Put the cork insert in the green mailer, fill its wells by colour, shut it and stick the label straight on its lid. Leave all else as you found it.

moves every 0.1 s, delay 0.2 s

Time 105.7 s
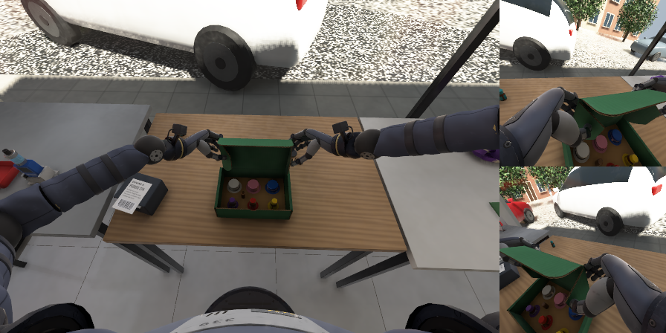C554 R529632354430570487484502599053t515512624i521580625m504581625r488581622l473583609e608545296 L478634358576564491490498401025t516469621i521429624m504427623r488426622l472424610e383593281 E500554

Rt501502500 L506506502500498495500t500490498i500512498m500506500r500506500l500506500
L505506502500498495500t500489497i500511498m500506500r500506500l500506500
L504506502500498495500t500489496i500510497m500506499r500505500l500505500
Rt501503501 L504507501499499495500t499490496i499510497m500506499r500505500l500505499
R499501499501499500500e504508497 L504507500500499496500t499490497i499510497m500505499r500504500
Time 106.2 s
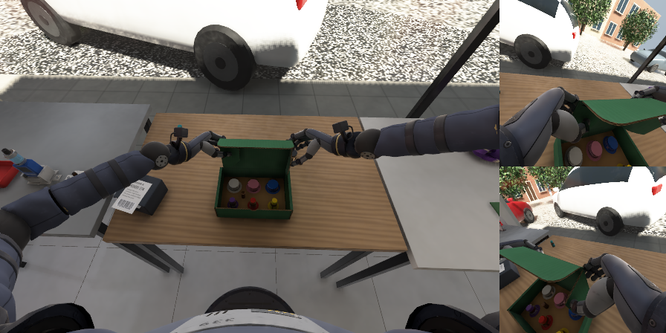C554 R529632354430570487484502599054t515512624i521580625m504581625r488581622l473583609e608544296 L481635360583556494494498400006t517459620i521440623m504436624r488435622l472433610e385596281 E500554

R498503496504499500500e515521488 L505506498503499498500i499510497l500503500
R499506493507498500500e522534479 L506506495507500500500t499489496i500511497m500504499r500503500l500502500e502508494
R500507490510497500500e524546471 L507506493510501500500t499488495m500504499l500503500e501512490
R499507489511497500500 L505507491511501500500t499487495i500512496m500505499r500504498e502515487
R500506490512498500500 L504507491511500501500r500505498e503513487
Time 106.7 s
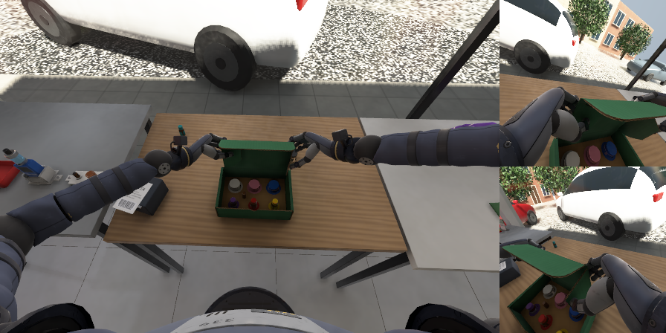C554 R529633353430571489481497598051t515514625i521580625m504581625r488581622l473583609e614553292 L482636360586551499496504400003t517459620i520441623m504440623r487439622l472438609e386598280 E500554

R500508490512499500500 L504507491511500500500e503513487
R501509490513499499500t500500499 L504507491512500500500t499486495i499512496m500505498r501503499l500501500
R501510490514499499500 L504508490514500500500
R499512489516499500500t500499499i500497500 L503509488515501500500
R498514488517499500500 L502511486516500501500t498486495i499514495m501507498l500502500
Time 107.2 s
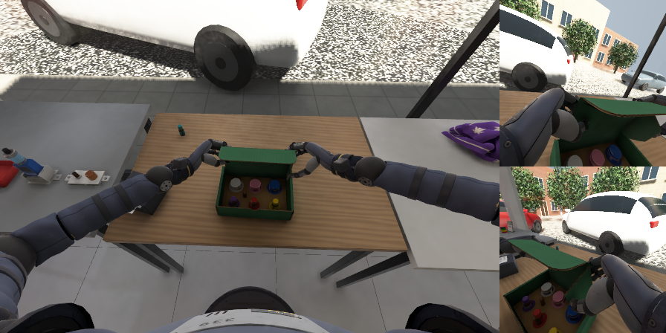C554 R529637347432573505477472593053t516514624i521583625m504581625r488581622l473583609e622578273 L483636355587549512497529404002t517459621i521442624m504441624r488441621l472441609e386604272 E500554

R498515488518500500500i500496500 L502512486517500501500
R499516490517500501500t500501501 L502512486517500500500
R500516492516500501500i500496500 L502512488516500500500
R499514494514500500500i500496500 L503512491514500500500t498484494i500515495m500508496l501501500
R499512495512500500500 L503511492512500500500
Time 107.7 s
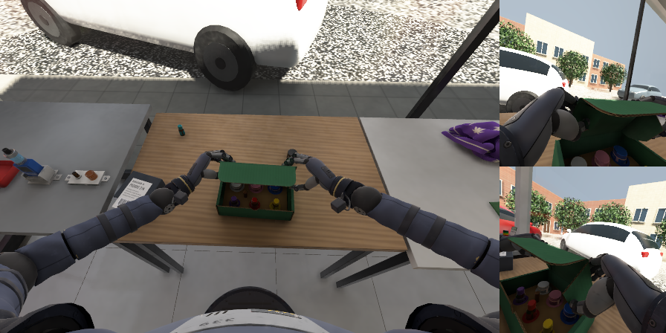C554 R529643342433570525476447581054t515512624i521582625m504581625r488581622l473583609e619598256 L483639349587542525497555417002t516459622i520442624m504442625r488441621l472442609e387609266 E500554

R498510497509500500500 L502509494509500501500
R499507498507500501500i500496500e492512491 L501507496506500501500
R506501500
R514495501 L502503500501500500500
R520485498i499497499
